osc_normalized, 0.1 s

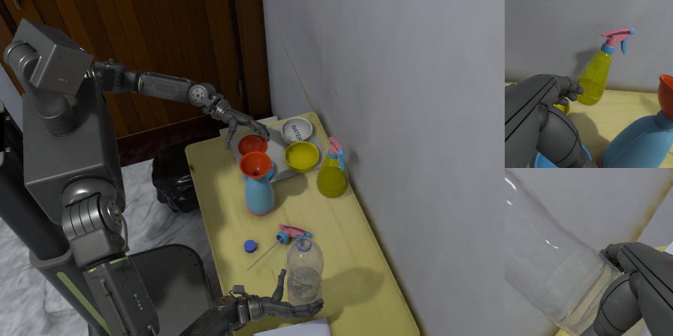R 479 -323 804, 86 52 -1, 52 -86 0, 81, tips 13 -21 97, 18 99 98, 3 100 99, -10 101 96, -24 97 79. L 458 124 848, -5 -89 -46, -100 5 1, 81, tips 12 21 98, 18 -99 98, 3 -100 99, -11 -100 96, -24 -97 79. Base. Camera 316 -849 2083, 9 58 -81, 96 -26 -8

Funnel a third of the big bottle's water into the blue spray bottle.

[0.001, -0.002, -0.001, 0.000, 0.000, 0.000, -1.00, 0.000, 0.000, 0.000, 0.000, 0.000, 0.000, 0.000, 0.000, 0.000, 0.000, 0.000, 0.000, 0.000, 0.000, 0.000, -0.006, -0.080, -0.077, -0.073, 0.000, 0.010, -1.00, 0.000, 0.000, 0.000, 0.000, 0.000, 0.000, 0.000, 0.000, 0.000, 0.000, 0.000, 0.000, 0.000, 0.000, 0.000, 0.000, 0.000, 0.000]
